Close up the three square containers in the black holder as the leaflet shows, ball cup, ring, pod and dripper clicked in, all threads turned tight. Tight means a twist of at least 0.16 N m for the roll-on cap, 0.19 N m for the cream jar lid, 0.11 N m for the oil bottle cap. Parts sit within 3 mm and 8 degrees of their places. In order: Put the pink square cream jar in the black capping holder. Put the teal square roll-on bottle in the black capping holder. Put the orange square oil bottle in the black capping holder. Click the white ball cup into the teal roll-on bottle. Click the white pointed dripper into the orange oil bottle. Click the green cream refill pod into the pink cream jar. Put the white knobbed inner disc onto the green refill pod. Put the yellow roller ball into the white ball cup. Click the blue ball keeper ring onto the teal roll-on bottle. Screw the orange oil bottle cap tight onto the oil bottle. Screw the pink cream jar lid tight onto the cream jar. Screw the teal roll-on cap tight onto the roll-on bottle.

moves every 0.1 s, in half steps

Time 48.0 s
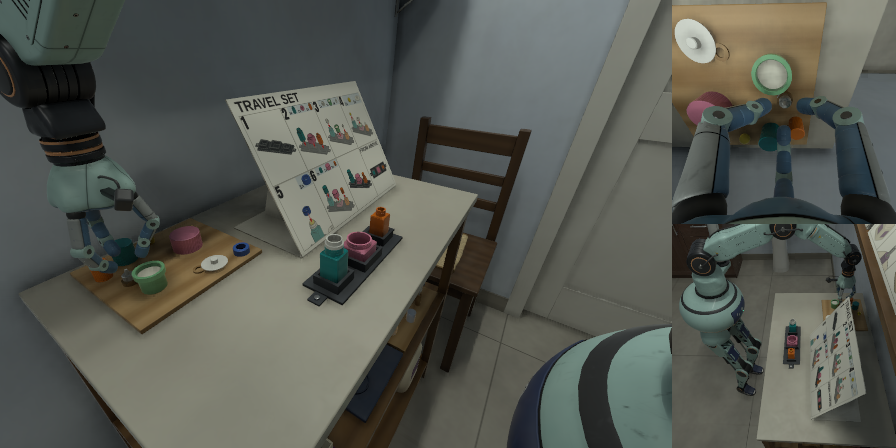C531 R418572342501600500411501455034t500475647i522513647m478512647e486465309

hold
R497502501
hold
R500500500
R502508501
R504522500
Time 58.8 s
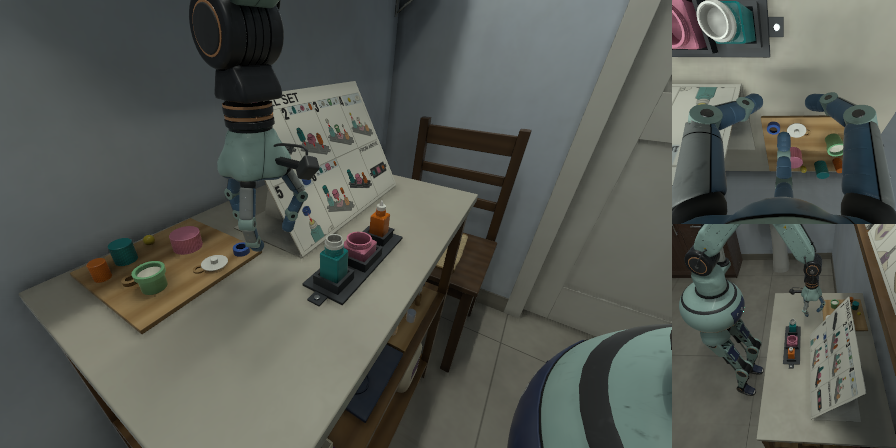C531 R473562345501600501411501455055t500465647i530518646m469518646e513430310

R400512465
R397512480
R395514492
R393512500499500502500
R394512505
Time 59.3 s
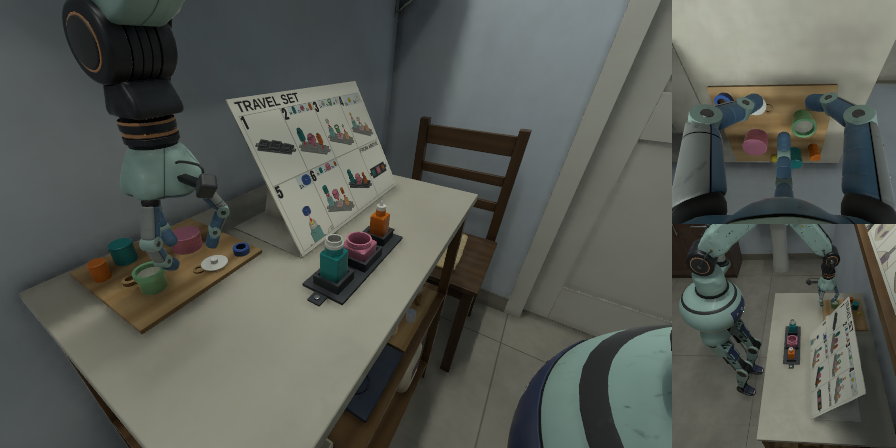C531 R446565338501600500411501455055t500465647i530518646m469518646e498443308

R412516506
R443522505
R471518502m501500500
R488510500
hold
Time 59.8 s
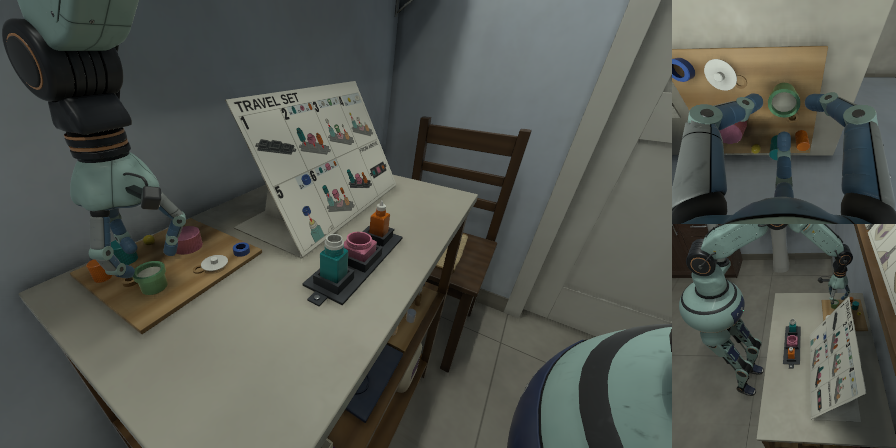C531 R428570339501600500411501455055t500465647i530518646m469518646e490454308

hold
hold
R503512499
R503524499
R501532498
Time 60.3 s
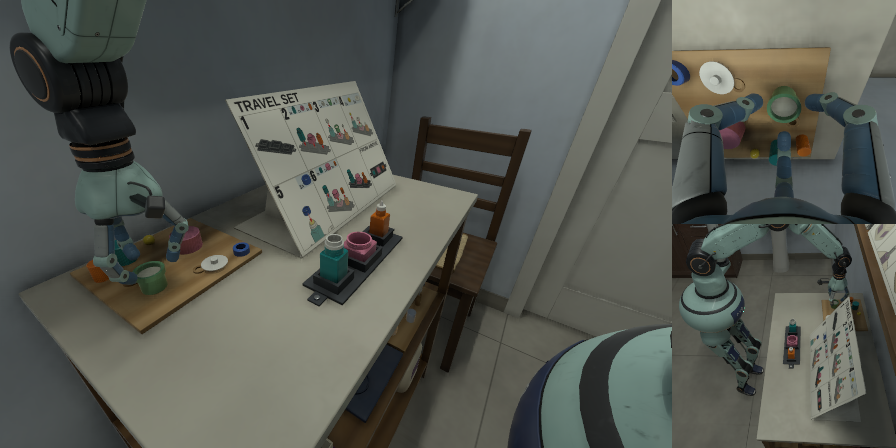C531 R429573339500600500411500455055t500465647i530518646m470518646e490455308

R498528499
R500516500
hold
hold
R500500500
Rt500505500i497498500m504498500
